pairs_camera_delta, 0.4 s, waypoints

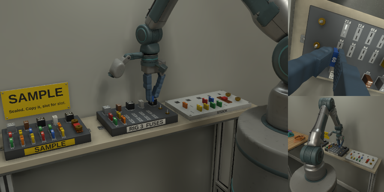R 25 6 1217, 3 94 34, -90 17 -40, 7. Base. Camera 489, -2 -94 -34

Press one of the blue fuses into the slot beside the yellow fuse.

position x=-85 y=+22 z=-36 rotation rx=-0.1 ry=-0.2 rz=+0.3 grip=-7 | base forward=+0 left=+0 turn_left=+0.0
